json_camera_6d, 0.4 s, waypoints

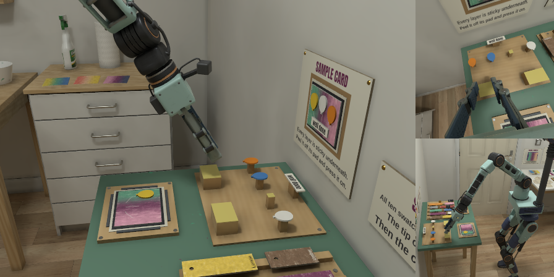R 6 19 783, 49 76 42, 15 40 -90, 37. Camera 428, 1 -91 -41
{"arm": {"position": [0.006, 0.019, 0.783], "rotation": [0.855, -0.511, -0.084, 0.153, 0.405, -0.902], "gripper": 0.037}}

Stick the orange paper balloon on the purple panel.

{"arm": {"position": [0.097, 0.009, 0.824], "rotation": [0.849, -0.520, -0.092, 0.157, 0.416, -0.896], "gripper": 0.045}}
